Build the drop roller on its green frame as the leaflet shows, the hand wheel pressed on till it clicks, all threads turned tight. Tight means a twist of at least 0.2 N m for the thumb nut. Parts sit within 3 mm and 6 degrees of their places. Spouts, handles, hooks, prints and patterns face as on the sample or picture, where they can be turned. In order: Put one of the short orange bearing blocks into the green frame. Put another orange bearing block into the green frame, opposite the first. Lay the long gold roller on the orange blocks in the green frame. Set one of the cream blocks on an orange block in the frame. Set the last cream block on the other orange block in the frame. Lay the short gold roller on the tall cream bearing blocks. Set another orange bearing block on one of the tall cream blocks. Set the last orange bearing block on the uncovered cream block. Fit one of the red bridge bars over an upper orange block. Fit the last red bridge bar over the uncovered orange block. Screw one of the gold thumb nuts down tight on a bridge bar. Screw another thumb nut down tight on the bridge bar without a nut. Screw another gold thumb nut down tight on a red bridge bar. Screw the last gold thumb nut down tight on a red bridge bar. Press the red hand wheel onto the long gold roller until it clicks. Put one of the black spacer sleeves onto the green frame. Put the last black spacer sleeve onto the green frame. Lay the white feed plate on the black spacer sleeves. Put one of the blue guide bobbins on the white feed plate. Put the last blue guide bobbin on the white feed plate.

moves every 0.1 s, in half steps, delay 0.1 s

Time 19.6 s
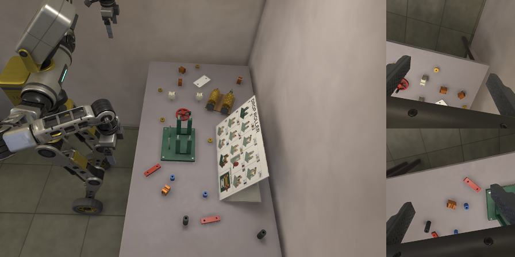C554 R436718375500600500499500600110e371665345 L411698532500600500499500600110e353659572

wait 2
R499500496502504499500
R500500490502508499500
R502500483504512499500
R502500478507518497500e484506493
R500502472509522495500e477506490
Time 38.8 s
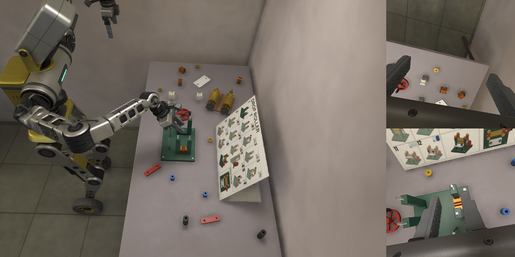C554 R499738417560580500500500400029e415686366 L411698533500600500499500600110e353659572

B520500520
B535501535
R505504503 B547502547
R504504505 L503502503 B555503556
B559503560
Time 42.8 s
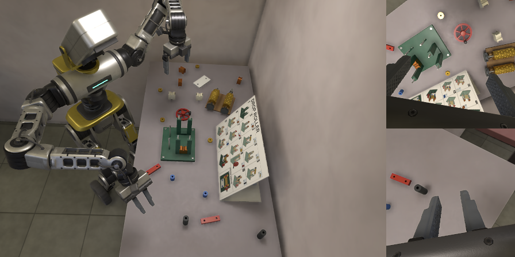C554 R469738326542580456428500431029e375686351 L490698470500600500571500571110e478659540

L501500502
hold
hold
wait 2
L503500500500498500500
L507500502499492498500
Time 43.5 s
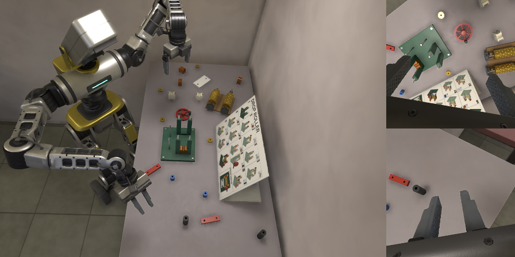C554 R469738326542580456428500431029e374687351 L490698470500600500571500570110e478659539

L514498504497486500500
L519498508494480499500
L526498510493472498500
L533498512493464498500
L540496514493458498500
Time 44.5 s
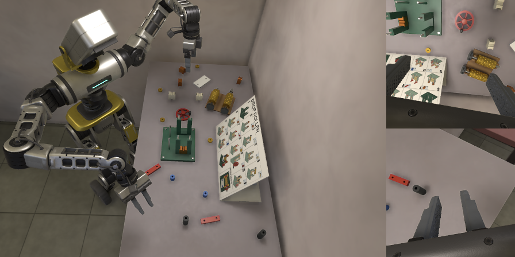C554 R469738326542580456428500431029e374687351 L507698477505599489515510598110e477665547

L566512544487424503500e502532524
L568518550487420506500e505536522
L571526553485416510500e505538522
L571532556485414510500e503538520
L568538559485410510500e505540519
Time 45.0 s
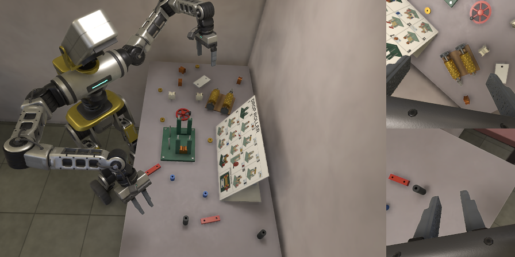C554 R469738326542580456428500431029e374687351 L525702489511598481446522581110e478674553

L567546561486408511500e507542518
L566554563488408514500e510542512
L562560561488408514500e512542508
L558566559491406515500e515546506
L554570557491406515500e514542504
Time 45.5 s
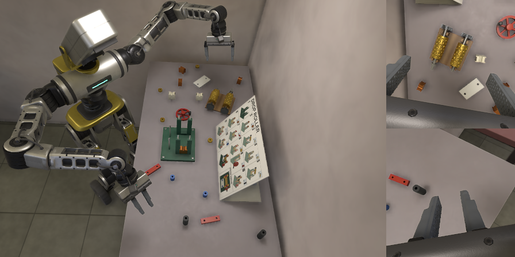C554 R469738326542580456428500431029e374687351 L543715505516597481402518510110e480685557

L551576554494408515500e516542500
L546578551496410514500e516540497
L541580544499410511500e516538495
L537578542502412509500e521540491
L536576538503416507500e523536487
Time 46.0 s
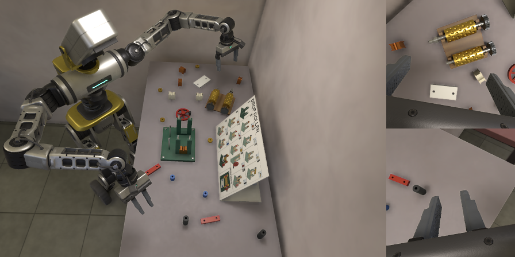C554 R469738326542580456428500431029e374687351 L557735519516598490428505431110e484697557

L533572535507418505500e525530483
L529568533510422502500e525526483
L527560530509426498500e523522481
L526552526511428494500
L526546526514432492500
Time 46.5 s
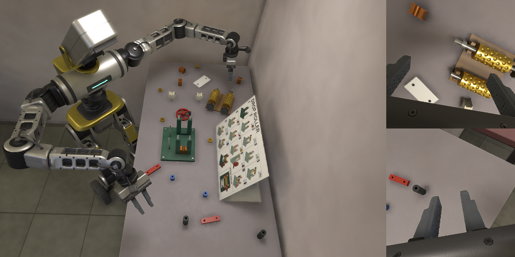C554 R469738326542580456428500431029e374687351 L565754528514599507494508400110e491705552

L524538524514436489500
L526528523514440486500e521512478
L526520523515446483500e518510478
Re501498502 L526514520515450480500e517502479
L525510518514454479500e518500481
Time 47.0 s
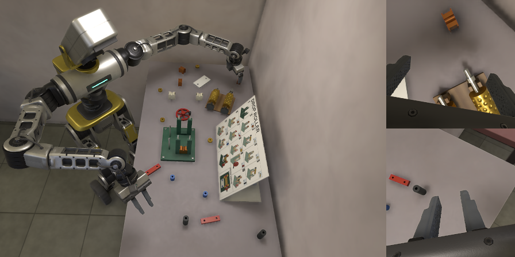C554 R469737326542580456428500431029e374686351 L572764535515595528551517415110e496709546

L526500520514456476500e516498482
L522498518512462477500e515498483
L521494517511468478500e513498484
L520492515509472480500e512496486
L516490513509476482500e508496488
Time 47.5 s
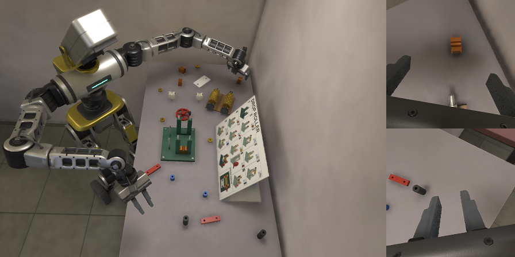C554 R469738326542580456428500431029e374686351 L579764539520587545581511442110e500709540

L514490512507480484500e510498490
L513490510506484485500e508498491
L511492507504488489500e505498493
L507494505504492492500e506498495
L504496502503494495500e500500497
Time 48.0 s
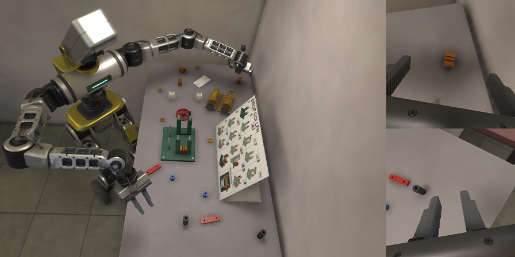C554 R469738326542580456428500431029e374686351 L583762542524581554591502458110e502708537

hold
hold
hold
L499512498500500500480
L496524495500500500460
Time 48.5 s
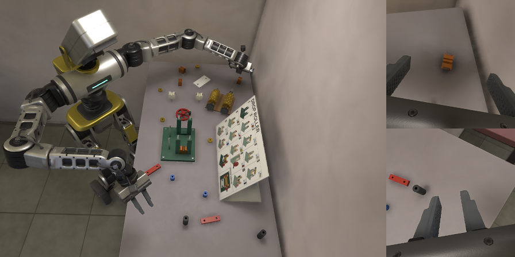C554 R469738326542580456428500431029e374686351 L583761543524580555592500460110e502708537

L495544494
L496558495498500501479
L501560502
L502552506
L503536507
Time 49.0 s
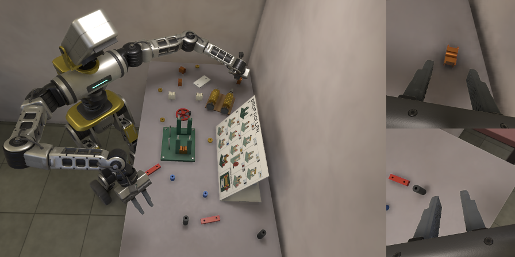C554 R469738326542580456428500431029e374686351 L582773542524580555592500460049e503711535

L502522506
L501510502
hold
hold
hold
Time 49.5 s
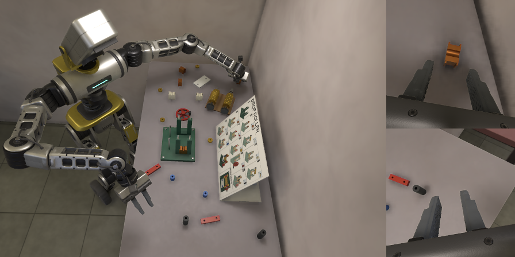C554 R469738326542580456428500431029e374686351 L583779543524580555592500460049e504712533

L505510506
L508522514
L510532522
L512536524
L509530521
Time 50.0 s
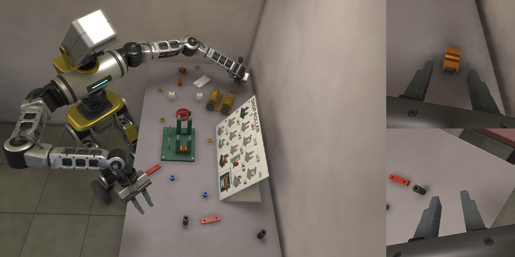C554 R469738326542580456428500431029e374686351 L585784546523580555592500460049e505714531

L506520513
L503508507
hold
hold
L500500500502500499460
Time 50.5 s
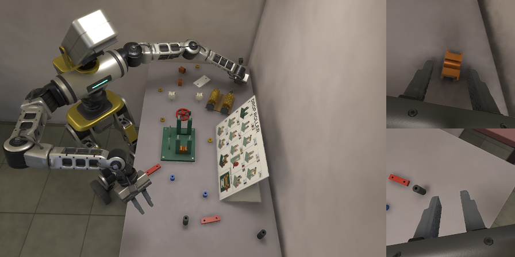C554 R469738326542580456428500431029e374686351 L586787549524580555592500460049e506717528

L500500500502500499460
L500500500500500500460
hold
hold
hold
L500490500
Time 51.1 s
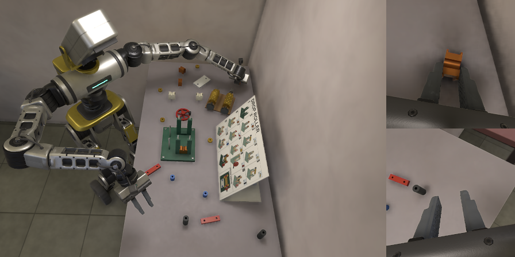C554 R469738326542580456428500431029e374686351 L586787549524580555592500460023e506717528

L497474500
L493450495498504501500
L487430484498508501500
L474422467497514503500
L458424451497518503500
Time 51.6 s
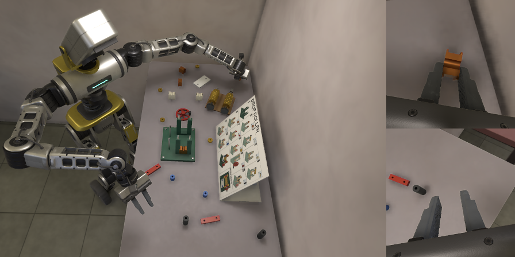C554 R469738326542580456428500431029e374686351 L584776546526581553590500456023e504712534

L447432437497520503500
L440444428497522503500
L436454423497524505500
L435460422497526505500
L435466419495526504500
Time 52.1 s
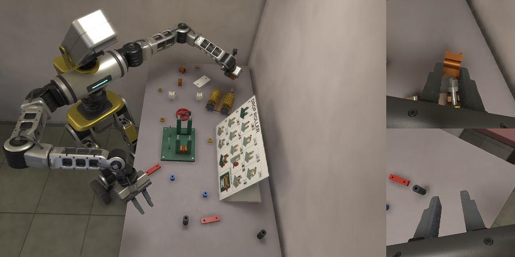C554 R469738326542580456428500431029e374686351 L569760529533583544579501439023e494708548

L434470417497528503500
L434472417497530503500
L432476416497530503500
L430478415498532501500
L431480414498532501500
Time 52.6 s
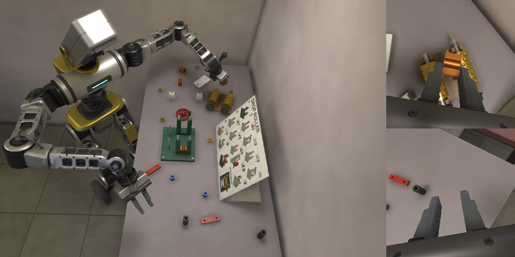C554 R469738326542580456428500431029e374686351 L550752507543585532560500420023e490707552

L431482414498532501500
L430484413499532498500
L428482414500530497500
L430482415500530497500e534492460
Re498496501 L431484414500528497500e538486449
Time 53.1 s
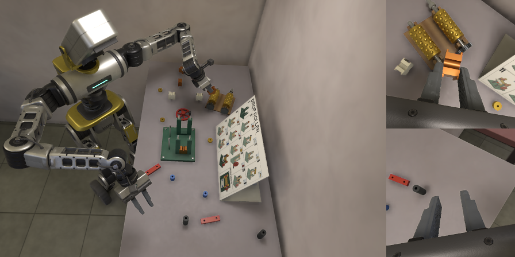C554 R469738326542580456427500431029e374686351 L531747485552584518534499406023e495707548

L430486415500528497500e541482436
L431484417502526496500
L430486415502524496500
L430488415502522496500
L429492418500520497500e532462392
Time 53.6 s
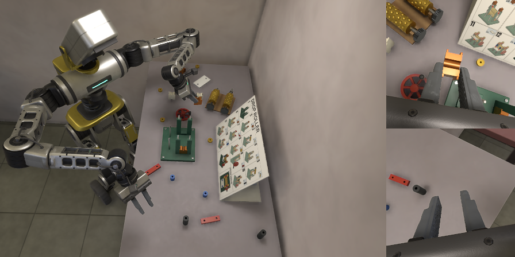C554 R469738326542580456427500431029e374686351 L512743462558581505511499401023e506702530

L436498426500516497500e519450393
L446504436500512497500e509448406
L465522459500508497500e503462436
L485534481e501480469
L496532495500502500500e500494487
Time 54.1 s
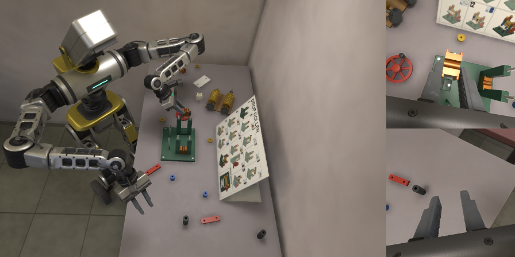C554 R469738326542580456427500431029e374686351 L499745447560580499499500400023e510692504

L500522500e500494497
hold
L498502501
hold
hold
hold
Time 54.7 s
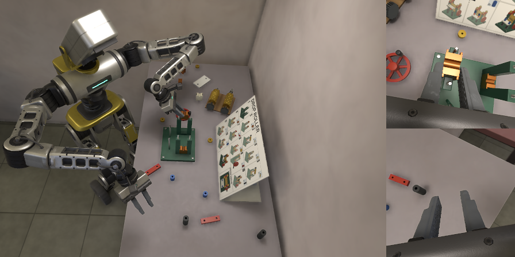C554 R469738326542580456428500431029e374686351 L498749447560580499498500400023e510690502

L502500496
L502502493
L501504494
L499506498
L500508500
L500510500
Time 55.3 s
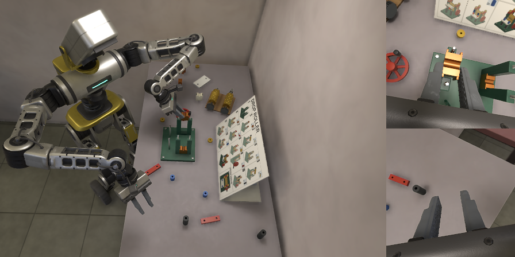C554 R469738326542580456428500431029e374686351 L499750445560580499498500400023e510691501

L500510500
L500508500
L500506500
hold
hold
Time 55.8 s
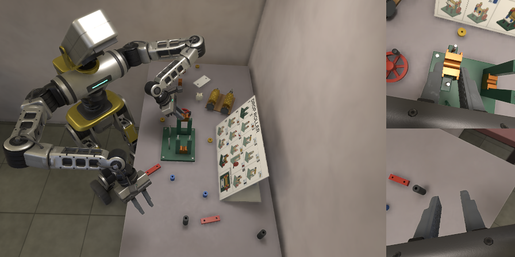C554 R469738326542580456428500431029e374686351 L499753446560580499498500400023e511692500

hold
L498510501
L498524501
L499540498
L499552498
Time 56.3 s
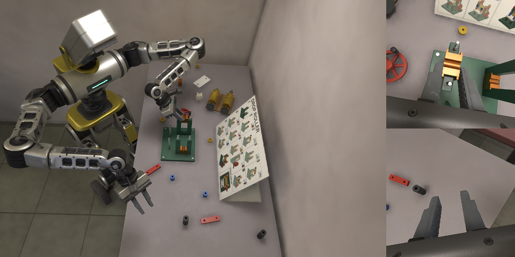C554 R469738326542580456428500431029e374686351 L499757446560580499498500400023e511694500

L500556500
L500556500e502526483
L500556500e502524483
Re499506498 L500552500e502526486
L500542500e500522487
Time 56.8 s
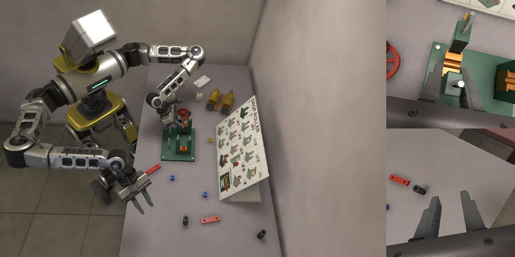C554 R469737326542580456428500431029e374686351 L499772445560580499498500400023e512701496

L500532500
L498522501
L500518500500500500510
L500508500500500500506
hold
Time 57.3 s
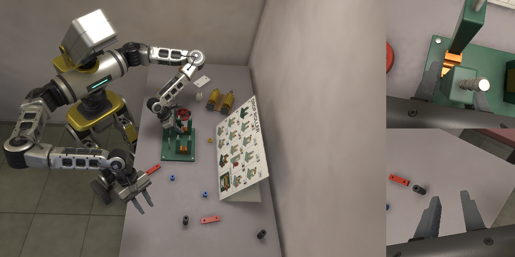C554 R469738326542580456428500431029e374686351 L499780445560580499498500400032e512706494

hold
L500500500
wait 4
L500488500500500500514
L500474500500500500527
L500452500
L500430500500500500513
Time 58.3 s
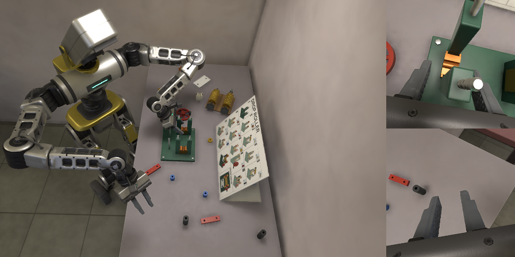C554 R469738326542580456428500431029e374686351 L499777445560580499498500400056e512705494

L500410500e496450524
L500400500e492444522
L504398505498498501500e490448536
L514408512498494504500e490458549
L540442534493488508500
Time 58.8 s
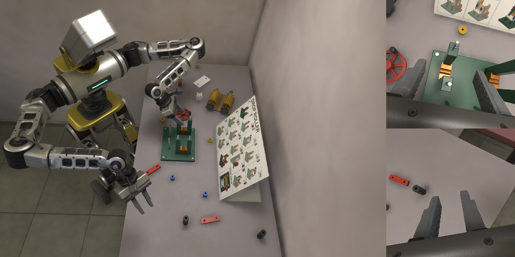C554 R469738326542580456428500431029e374686351 L499753446560580498499499400069e511692501

L565478555487480513500
L575504568483474517500
L578512568481470518500
L577516567481466518500
L574516566482462519500
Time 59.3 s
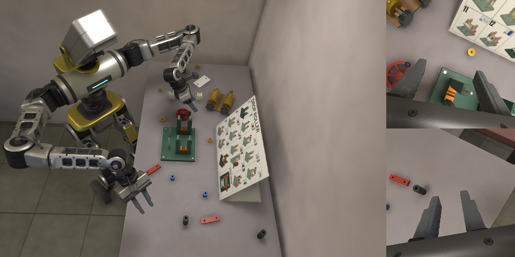C554 R469738326542580456428500431029e374686351 L515747460549587499519488402069e505698531

L574518566482458522500
L575520568483456524500
L574522566485456523500
L573522565488456523500
L571526566489456524500
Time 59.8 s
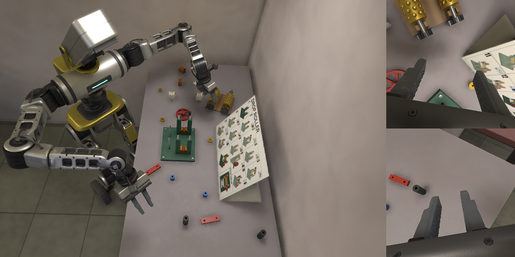C554 R469738326542580456428500431029e374686351 L535752478530595499557482420069e496706546

L573530565490456523500
L573536565493458521500
L569540563497460518500
L561546556497466515500
Re500500500 L553552547498472514500e522490470
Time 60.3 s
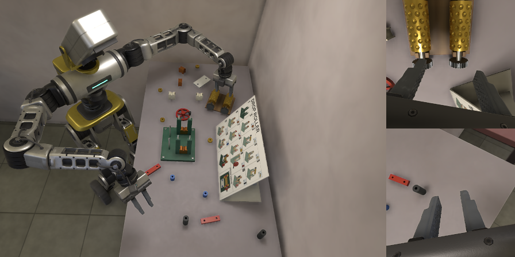C554 R469738326542580456428500431029e374686351 L555761495509600499586492450069e497706545

L539552533500478510500
L525544521501484504500
L510536512501492502500
L504524505501496502500
L500512500
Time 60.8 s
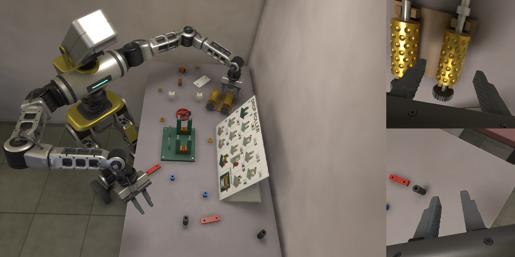C554 R469738326542580456428500431029e374686351 L564773503501600500594499467069e501705538

hold
hold
hold
L503508500
L503518500
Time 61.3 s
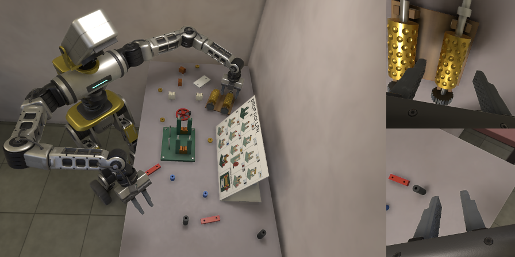C554 R469738326542580456428500431029e374686351 L564775503500600500594500467069e502706538

L501532502
L501542502
L501542502500502500500
L500534500
L500524500
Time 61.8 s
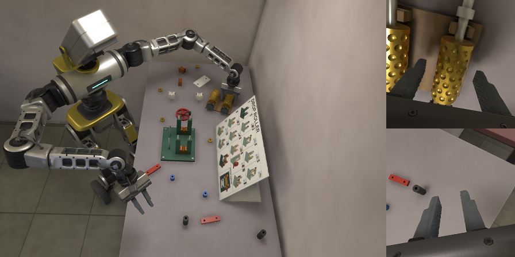C554 R469738326542580456428500431029e374686351 L564784503500600500594500466069e503707535

L500516500
L500508500
hold
hold
L500500500500500500460
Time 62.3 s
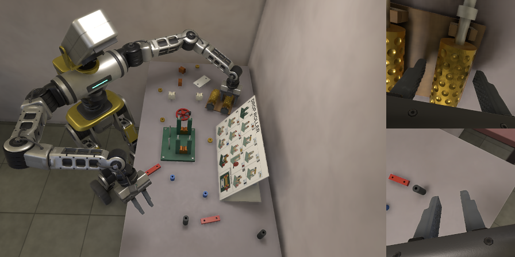C554 R469738326542580456428500431029e374686351 L564787503500600500594500466069e504708535

L500500500500500500460
L500500500500500500460
L500500500500500500490
L500500500500500500490
L500500500500500500490
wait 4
L500488500
L500472500
L500438497499508498500
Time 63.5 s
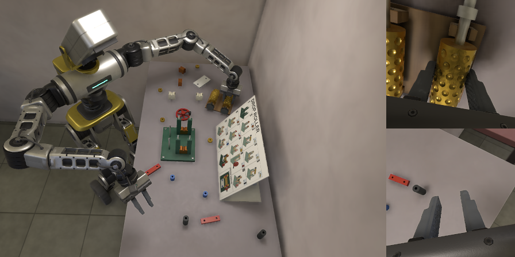C554 R469738326542580456428500431029e374686351 L564787503500600500594500466042e503708535

L495408491497518500500
L487384480497534500500
L476382470497550500500
L464394455497562500500
L453412445500568500500
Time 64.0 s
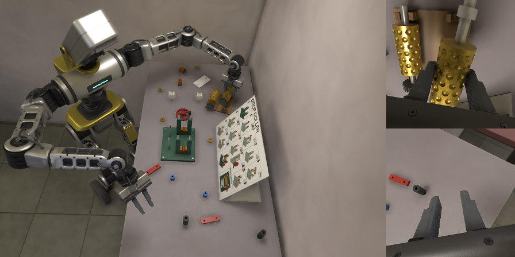C554 R469738326541580456428500431029e374686351 L562766500500600500583500445042e501705539

L450426438499570498500
L449438436497570500500
L446450436498570501500e504482489
L446456436500570500500
L447462437500568500500
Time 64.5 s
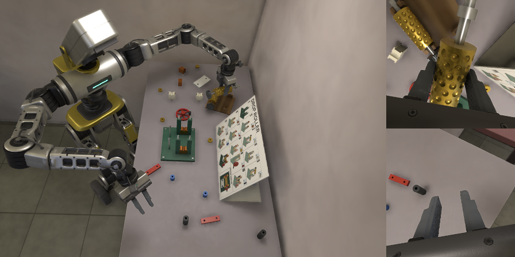C554 R469738326541580456428500431029e374686351 L548749485500600500533500406042e501702539

L447468437498568501500
L446472439498568501500
L446474439498568501500
L446476439500568500500
L446478436500570500500e514478466
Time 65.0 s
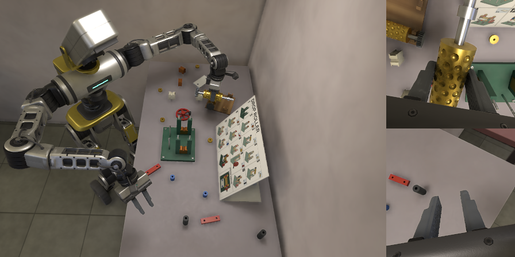C554 R469738326542580456428500431029e374686351 L534743469500600500470500405042e503698534

L443480435500570500500e514476460
L442480434498568501500e513476456
L439484431498568501500e514480450
L437486428500568500500e515482442
L433492423500566500500e515482432
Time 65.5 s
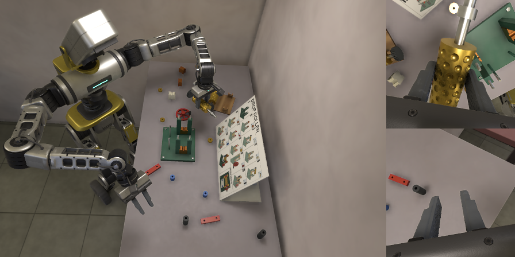C554 R469738326541580456428500431029e374686351 L519740451500600499418499443042e507693522

L431500420500564500500e512484426
L437516428500556500500e509490428
L448530442500544500500e506500441
L471540467500528500500e504508463
L488540489500514500500e503512485
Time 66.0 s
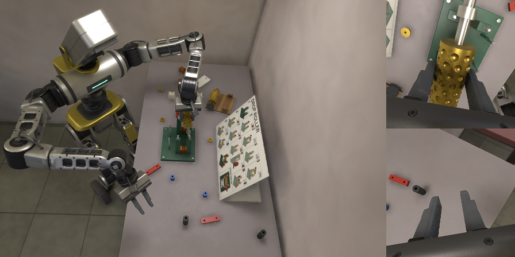C554 R469738326542580456427500431029e374686351 L502744432500600500400500495042e510691504

L499530498e503512497
L501518502e502508499
Le500502500
hold
L498490501
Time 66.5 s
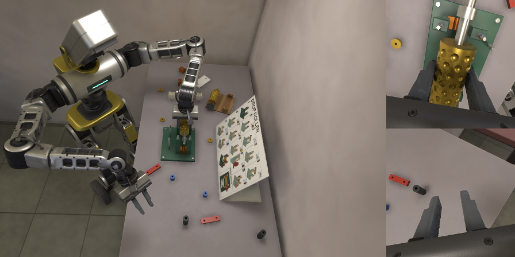C554 R469738326542580456428500431029e374687351 L501753430499600499400499501042e511694502

hold
L500494500
L500502500
L501512502502502499500
L500528503
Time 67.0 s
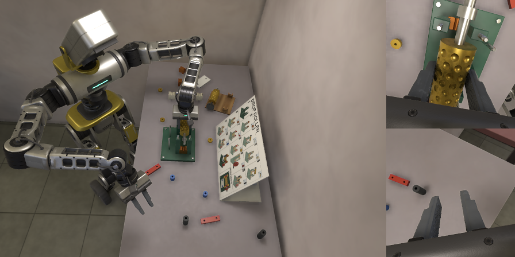C554 R469738326542580456428500431029e374686351 L501755430500600499400500501042e511694502

L498542501
L498550501
L498548501
L497542500e502516493
L497536500e501508492
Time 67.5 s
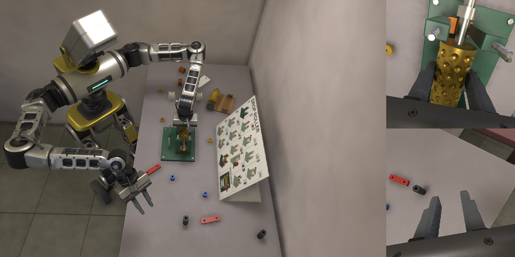C554 R469738326542580456428500431029e374687351 L501768430500600500400500502042e512700501

L500528500e501510492
L500520500e501510494
L498516501e500506497
L498516501e500506497
L500518503e501508494
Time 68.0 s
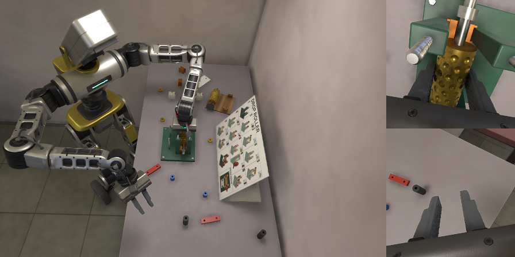C554 R469738326542580456428500431029e374686351 L501776430500600498400500502042e512703500

L500524500503500500510e500506487
L500522500503500500506
hold
hold
L498500501
